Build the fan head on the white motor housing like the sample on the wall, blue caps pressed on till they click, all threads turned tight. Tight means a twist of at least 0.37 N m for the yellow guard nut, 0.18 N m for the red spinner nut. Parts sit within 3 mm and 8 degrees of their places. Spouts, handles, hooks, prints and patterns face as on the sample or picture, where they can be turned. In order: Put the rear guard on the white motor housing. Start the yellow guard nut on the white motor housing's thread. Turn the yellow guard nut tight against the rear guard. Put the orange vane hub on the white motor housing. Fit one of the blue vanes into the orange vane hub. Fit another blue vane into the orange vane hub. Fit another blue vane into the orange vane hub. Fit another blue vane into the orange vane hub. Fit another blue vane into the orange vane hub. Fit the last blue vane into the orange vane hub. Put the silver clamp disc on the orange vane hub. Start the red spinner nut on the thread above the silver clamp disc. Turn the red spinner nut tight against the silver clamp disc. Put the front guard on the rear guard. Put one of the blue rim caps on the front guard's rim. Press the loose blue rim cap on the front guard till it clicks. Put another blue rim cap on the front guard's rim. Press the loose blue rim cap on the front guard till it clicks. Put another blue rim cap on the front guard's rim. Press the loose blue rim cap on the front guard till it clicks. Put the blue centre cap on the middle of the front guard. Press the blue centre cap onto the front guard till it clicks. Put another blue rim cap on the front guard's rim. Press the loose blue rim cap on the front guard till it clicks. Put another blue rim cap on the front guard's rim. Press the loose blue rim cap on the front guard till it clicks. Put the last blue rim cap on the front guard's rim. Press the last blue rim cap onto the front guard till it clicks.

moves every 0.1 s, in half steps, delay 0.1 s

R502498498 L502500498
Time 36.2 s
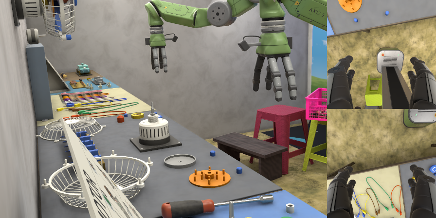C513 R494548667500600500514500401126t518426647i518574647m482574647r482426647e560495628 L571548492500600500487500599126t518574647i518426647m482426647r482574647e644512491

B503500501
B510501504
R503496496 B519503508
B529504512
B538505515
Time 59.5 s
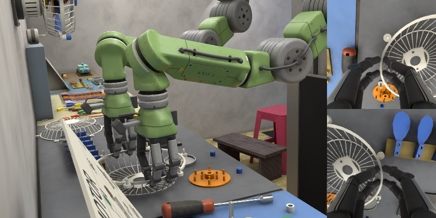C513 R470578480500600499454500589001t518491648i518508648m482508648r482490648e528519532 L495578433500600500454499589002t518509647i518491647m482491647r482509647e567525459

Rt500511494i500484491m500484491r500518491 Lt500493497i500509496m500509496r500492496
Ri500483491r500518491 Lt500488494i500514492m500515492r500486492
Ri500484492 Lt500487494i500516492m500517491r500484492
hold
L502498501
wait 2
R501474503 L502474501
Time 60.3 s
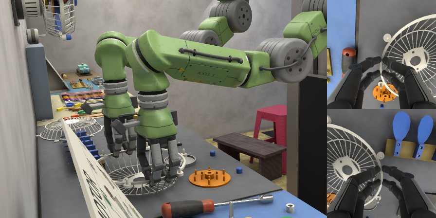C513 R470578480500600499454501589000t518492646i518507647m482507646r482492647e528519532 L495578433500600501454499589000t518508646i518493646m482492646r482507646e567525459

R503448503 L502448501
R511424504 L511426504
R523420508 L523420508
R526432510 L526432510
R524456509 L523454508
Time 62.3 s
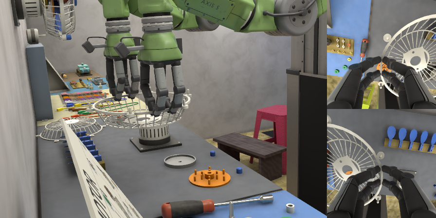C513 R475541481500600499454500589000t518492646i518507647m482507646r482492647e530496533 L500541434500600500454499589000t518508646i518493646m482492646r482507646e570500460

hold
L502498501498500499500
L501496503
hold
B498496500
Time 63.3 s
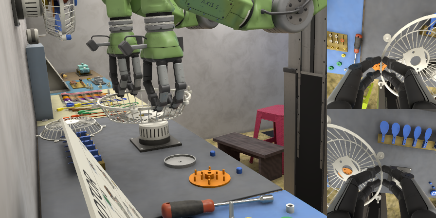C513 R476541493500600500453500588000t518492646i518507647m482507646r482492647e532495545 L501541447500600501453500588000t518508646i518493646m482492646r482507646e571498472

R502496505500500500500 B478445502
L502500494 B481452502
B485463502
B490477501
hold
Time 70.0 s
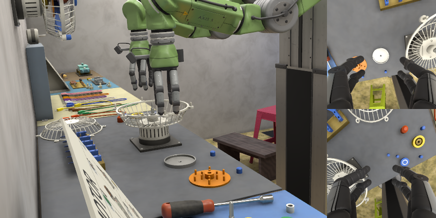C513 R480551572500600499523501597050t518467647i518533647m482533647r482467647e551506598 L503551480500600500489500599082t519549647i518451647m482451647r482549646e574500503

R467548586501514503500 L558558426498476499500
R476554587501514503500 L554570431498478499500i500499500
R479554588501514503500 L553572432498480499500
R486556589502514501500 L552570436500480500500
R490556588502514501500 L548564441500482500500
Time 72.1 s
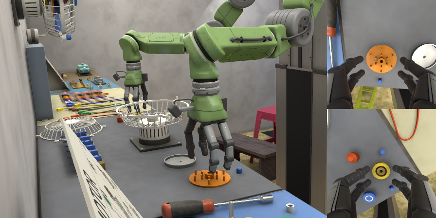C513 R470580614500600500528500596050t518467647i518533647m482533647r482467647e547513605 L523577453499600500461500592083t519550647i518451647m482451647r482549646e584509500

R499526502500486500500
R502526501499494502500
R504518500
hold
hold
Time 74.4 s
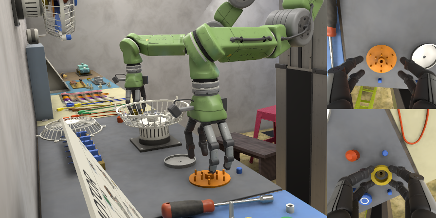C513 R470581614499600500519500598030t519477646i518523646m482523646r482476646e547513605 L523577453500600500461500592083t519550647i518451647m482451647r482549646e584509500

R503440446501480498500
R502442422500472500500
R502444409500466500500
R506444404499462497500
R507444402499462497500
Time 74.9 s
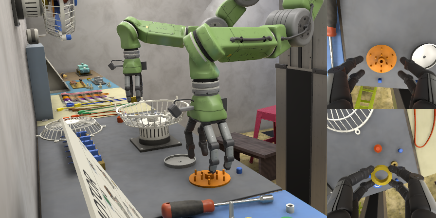C513 R470566599499600501500499600030t519477646i518523646m482523646r482476646e548510602 L523577453500600500461500592083t519550647i518451647m482451647r482549646e584509500

R510444405498464499500
R512446406498464499500
R516454408498464499500
R518464408498464499500
R521478410498464499500
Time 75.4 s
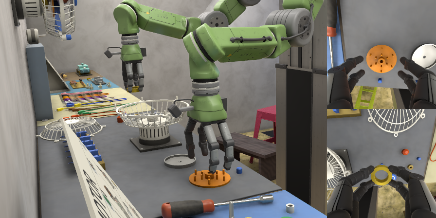C513 R473552575500600501468499595030t519477646i518523646m482523646r482476646e545504597 L523577453500600500461500592083t519550647i518451647m482451647r482549646e584509500

R522488412498462499500
R528496414498462499500
R531496413498464499500
R534498415500464500500
R536498415500464500500
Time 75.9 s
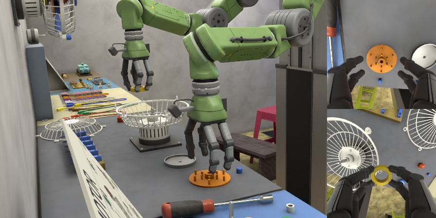C513 R479549552500600500439500579030t519477646i518523646m482523646r482476646e544502591 L523577452500600500461500592083t519550647i518451647m482451647r482549646e584509500

R537498420498464499500
R536500422498466499500
R532512433498470499500
R526524448498476499500 L501498503
R518544470498486499500
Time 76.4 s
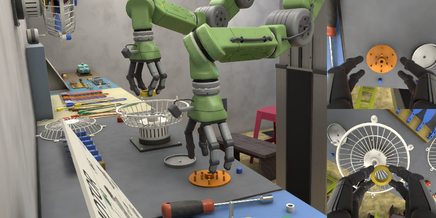C513 R488550531500600501418499557030t519477646i518523646m482523646r482476646e543501583 L523577452499600500461500592083t519550647i518451647m482451647r482549646e584509500

R509558488
R502554501
R500538504497500501500
R499518504
R501506503
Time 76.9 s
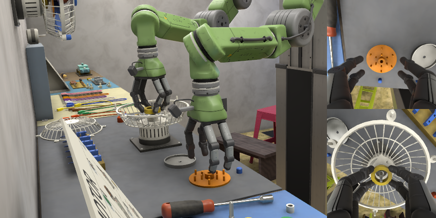C513 R490562527500600501414500552030t519477646i518523646m482523646r482476646e543505582 L523577452499600500461500592083t519550647i518451647m482451647r482549646e584509500

hold
hold
hold
R502506501499500502500
R504512501497500503500
R504516501
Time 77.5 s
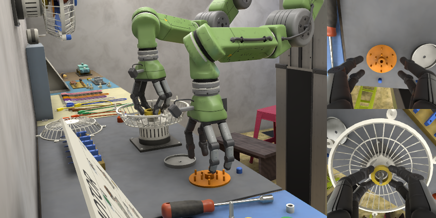C513 R490563527500600500414500552030t519477646i518523646m482523646r482476646e544505582 L523577452499600500461500592083t519550647i518451647m482451647r482549646e584509500

R504514501
R501508503
R501504503
hold
hold
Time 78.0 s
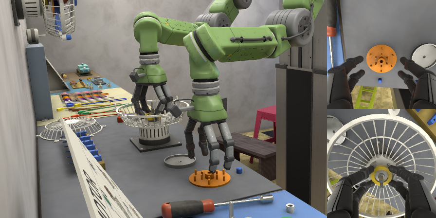C513 R490566527499600499414500552030t519477646i518523646m482523646r482477646e544507583 L523577453499600500461500592083t519550647i518451647m482451647r482549646e584509500

R501502503500520500500
R501502503500544500500i501483494m501482494r501518494
R499502502500574500500i501483494m501482494r501518494
R499502502500600500500i501483494m501482494r501518494
R499502502502614501500i501483494m501482494r501518494
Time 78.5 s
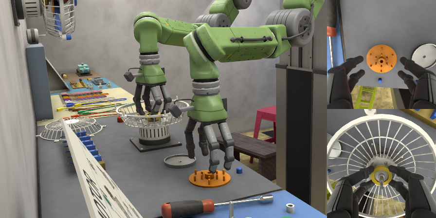C513 R490566527499600499439500579030t519477646i518523646m482523646r482477646e544507583 L523577453499600500461500592083t519550647i518451647m482451647r482549646e584509500

R499502502502618501500i501483494m501482494r501518494
R499502502500618500500i501483494m501482494r501518494
R499502502500618500500i501483494m501482494r501518494
R499502504500618500500i501483494m501482494r501518494
R499502504500616500500i501483494m501482494r501518494
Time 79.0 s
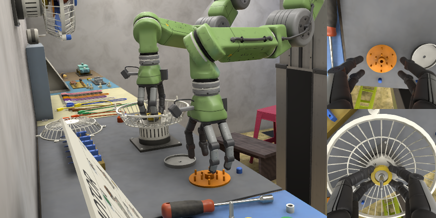C513 R490566527499600501536499593030t519477646i518523646m482523646r482477646e544509582 L523577453499600500461500592083t519550647i518451647m482451647r482549646e584509500

R499502504502616501500i502483494m501482494r502518494
R499502504502618501500i502483494m502482494r502518494
R499502504500618500500i502483494m502482494r502518494
R500500504500618500500i502482494m502482494r502517494
R500502504500618500500t499511496i502482494m502482494r502517495
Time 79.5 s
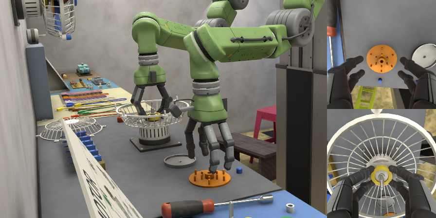C513 R490566527500600501598499519030t519478646i518523646m482524646r482477646e543511581 L523577452499600500461500592083t519550647i518451647m482451647r482549646e584509500

R500502504500618500500i502482494m502481494r502517495
R500500504500618500500i502482494m502481494r502517495
R500502504500618500500i502482494m502482494r502517495
R500502504501618498500i502482494m502482493r502517494
R500502504501616498500i502482494m502481493r502517494
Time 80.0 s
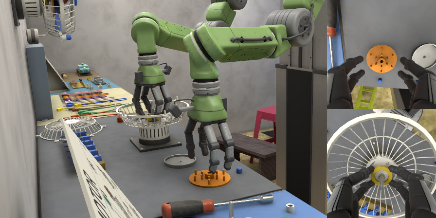C513 R490567527501600500567499425030t518477646i518523646m482524646r482477646e543513581 L523577452499600500461500592083t519550647i518451647m482451647r482549646e584509500

R502502505500616500500i502482494m502481493r502517494
R503502503500616500500i502482494m502481494r502517495
R503502503500616500500i502482494m502482494r502517495
R503500503500616500500i502482494m502481494r502517495
R501502503500618500500i502482494m502481494r502517495
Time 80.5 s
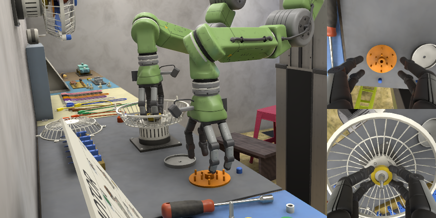C513 R490567527501600499471499404030t518477645i518523646m482524646r482477646e543515582 L523577452499600500461500592083t519550647i518451647m482451647r482549646e584509500

R501502503500618500500i502482494m502481494r502517495
R501500503500616500500i502482494m502481494r502517495
R501502503498608499500i502482494m502482494r502517494
R501502503498570499500i502482494m502482494r502517494
R501500503500530500500i502483494m502482494r502517494
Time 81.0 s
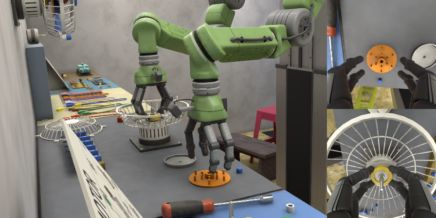C513 R490567527500600498404499471030t518477645i518523646m482523646r482477646e543516582 L523577452499600500461500592083t519550647i518451647m482451647r482549646e584509500

Ri502482494m502482494r502517495
Ri502482494m502481494r502517495
Rt500509497i501487496m501486496r501513496
R501502503500494500500t500503499i500495499m500495499r500505499
R501502503500484500500t500499500i500501500m500501500r500499500
R501500503500446500500t500499500i500501500m500501500r500499500
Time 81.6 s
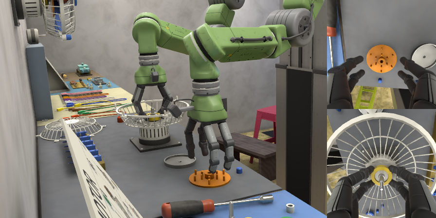C513 R490567527500600499403500474031t519477646i518524646m482524646r482476646e543516582 L523577452499600500461500592083t519550647i518451647m482451647r482549646e584509500

R501502503500404500500t500498500i500502500m500502500r500499500
R501502503498382499500t500498500i500502500m500502500r500498500
R501500503498378499500t500495500i500505500m500505500r500495500
R501498503500378500500t500494500i500506500m500506500r500494500
R501498503500378500500t500495500i500504500r500496500
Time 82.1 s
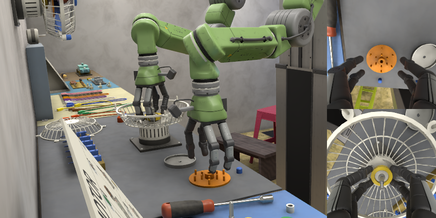C513 R490567527501600499456499410040t519472646i518528646m482528646r482472646e543516582 L523577452499600500461500592083t519550647i518451647m482451647r482549646e584509500

R501498503500378500500t500498500
R501500503500378500500t500499501m500501501
R502498501500378500500
R502498501500380500500
R501498503500380500500m500499500
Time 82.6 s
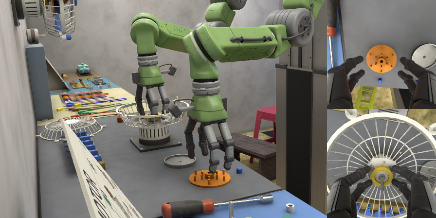C513 R490567527502600501559499419047t519468646i518531646m482532647r482469646e543514581 L523577452499600500461500592083t519550647i518451647m482451647r482549646e584509500

R501500503500378500500
R501500503500378500500
R499498502500380500500
R501498503498380499500
R502498501498378499500
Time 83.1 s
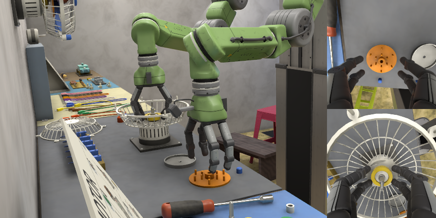C513 R490567527501600502599499512047t519468647i518531646m482531647r482469646e543512581 L523577452499600500461500592083t519550647i518451647m482451647r482549646e584509500

R502498501499380502500
R501500503500380500500
R501500503500378500500
R501498503500380500500
R502498501500380500500
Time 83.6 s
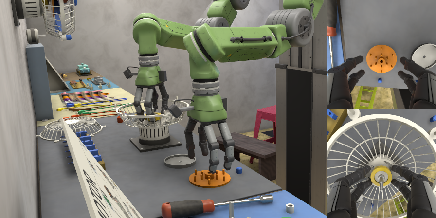C513 R490567527499600502537499593047t519468647i518531646m482531647r482469646e543510581 L523577452499600500461500592083t519550647i518451647m482451647r482549646e584509500

R502498501498378499500
R502500501498378499500
R501500503500380500500
R501498503500380500500
R501498503500384500500
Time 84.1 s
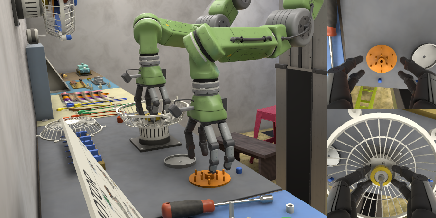C513 R490567527499600500436499577047t519468647i518531646m482531647r482469646e544508582 L523577452499600500461500592083t519550647i518451647m482451647r482549646e584509500

R501498503498404499500
R501500503498426499500
R501500503500442500500
R502498501499446502500e498486499 Le498502499
R502498501500460500500
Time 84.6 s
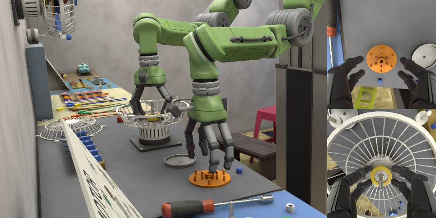C513 R490567527499600499401500515047t519468647i518531646m482531647r482469646e544506583 L523577453499600500461500592083t519550647i518451647m482451647r482549646e584509500

hold
R501500503500496500500
hold
Rt500501500m500499500
R501498503500502500500t500507500i500494500m500493500r500506500
R501498503500504500500t500512500i500489500m500489500r500511500
R501498503500510500500t500504499i500495499m500494499r500505499
